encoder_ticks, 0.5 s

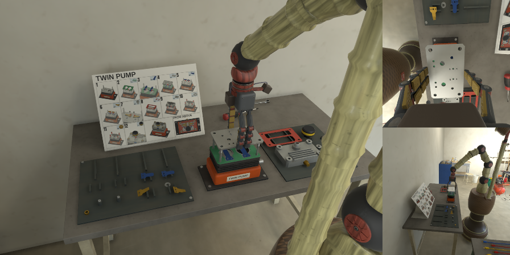R joints -18 -2 31 103 0 47 -79, 487 145 979, 1 0 -100, 99 11 1, 95. Torso joints 175. Base. Camera -275 417 1582, 80 -12 -59, -15 -99 0
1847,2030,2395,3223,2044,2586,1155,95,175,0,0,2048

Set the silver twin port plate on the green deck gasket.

1847,2035,2400,3223,2044,2576,1155,85,175,0,0,2048
